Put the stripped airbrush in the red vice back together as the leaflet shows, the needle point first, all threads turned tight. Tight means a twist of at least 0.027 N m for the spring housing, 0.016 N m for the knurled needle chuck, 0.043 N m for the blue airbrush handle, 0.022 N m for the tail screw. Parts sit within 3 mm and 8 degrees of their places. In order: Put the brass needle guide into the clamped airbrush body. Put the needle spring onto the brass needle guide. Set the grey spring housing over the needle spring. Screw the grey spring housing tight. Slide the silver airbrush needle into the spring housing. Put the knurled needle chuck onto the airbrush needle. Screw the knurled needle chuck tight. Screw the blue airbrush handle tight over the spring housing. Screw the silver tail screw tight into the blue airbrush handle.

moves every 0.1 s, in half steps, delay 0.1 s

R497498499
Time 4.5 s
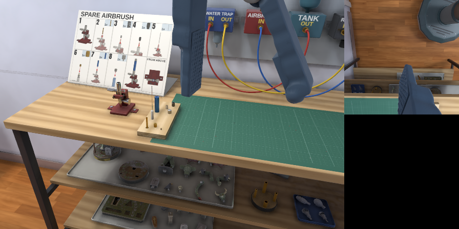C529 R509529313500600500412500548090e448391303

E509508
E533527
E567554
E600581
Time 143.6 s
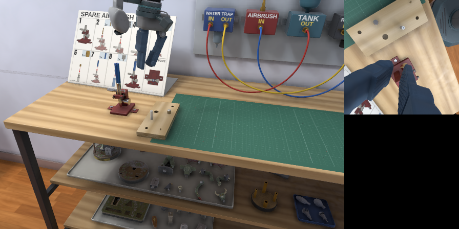C529 R483566430481598489416478451014e452445374

R584552486490510517500
R570558489492510514500
R549568492495506509500
R525568495498504504500
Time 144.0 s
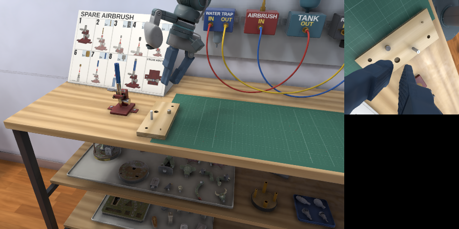C529 R498579428469594485416466458014e463475372

R509562496
R501546498
R498532499
R496516498
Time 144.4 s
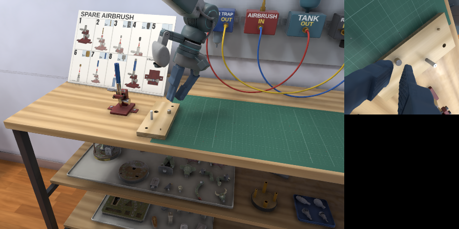C529 R500590427469594485416465459014e463491371

R495506497
hold
hold
hold
hold
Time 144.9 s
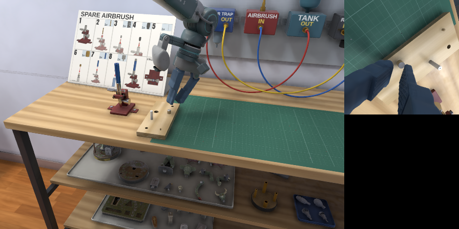C529 R500591428469594485416466458014e463493371

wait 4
R493494497
hold
R494494495
hold
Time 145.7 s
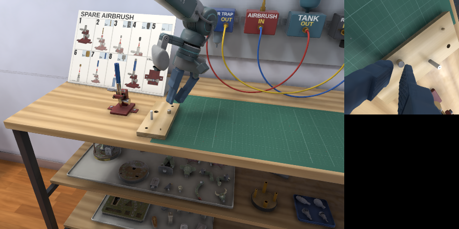C529 R500591428469594485416466458014e463491371

hold
R487508494
R480522490
R478526490
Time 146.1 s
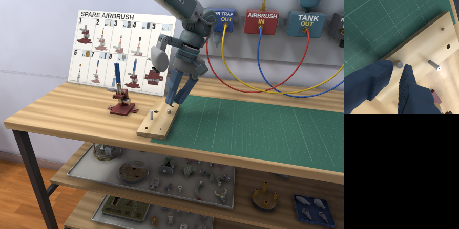C529 R498593427469594485416466458014e463490371

R482524491
R487520494
R492518494
R497508496
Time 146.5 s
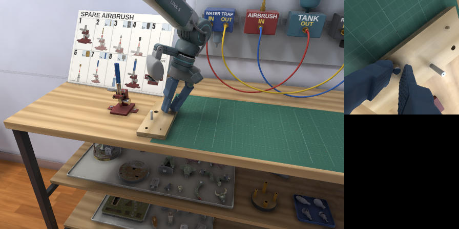C529 R496599426469594485416466458014e462491372

hold
R498498499
R496500498
R497502496
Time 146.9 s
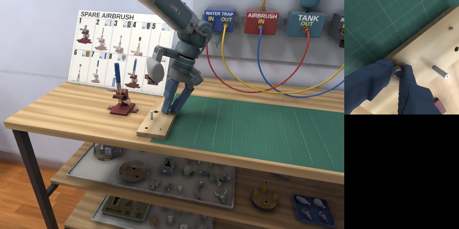C529 R496599426469594485416466458014e462493371

hold
hold
R497498496500500500495
hold
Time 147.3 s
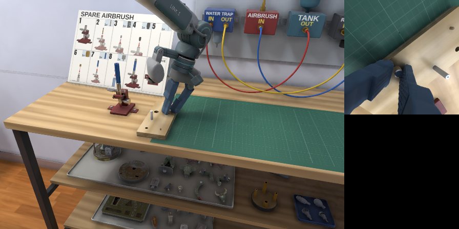C529 R496599426469594485416466458014e462494371

hold
hold
hold
R495498496501500498497
hold
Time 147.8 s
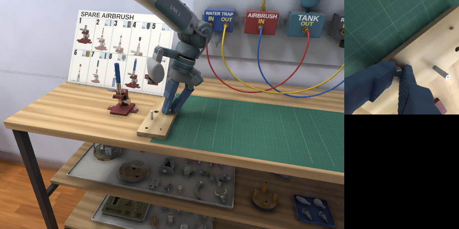C529 R496599426469594485416466458011e462493371

hold
hold
R497490496
R497478496
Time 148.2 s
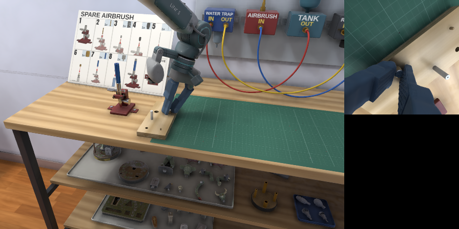C529 R496599426470594485416466458010e462492372

R496456498
R491438500
R473420505499500502500
R450410511
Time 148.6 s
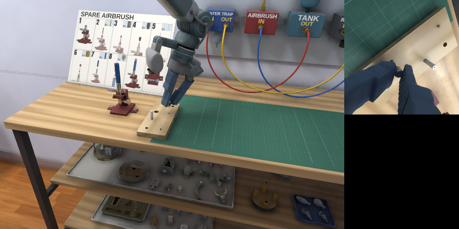C529 R495588426469594485416466458010e462478373

R431408518
R420412519499500502500
R417414520498502504500
R419416521
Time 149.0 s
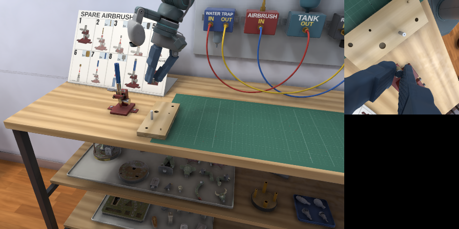C529 R479570430468594485416465459010e454455376

R422420520
R426426521498502504500
R434440518
R448458513
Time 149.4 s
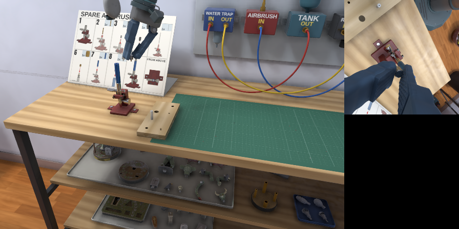C529 R464555435467593485416464460010e445441377

R466486506
R483506503
R494512499499500502500
hold
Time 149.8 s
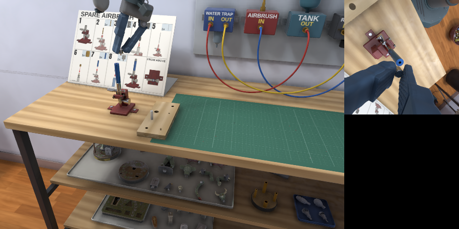C529 R460555436467593484416463461010e443440378

hold
hold
hold
hold
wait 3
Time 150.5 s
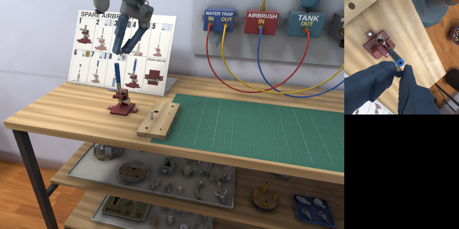C529 R460555436466593484416463461010e443440378

R501498498
hold
R501498498
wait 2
R488506492503500499500
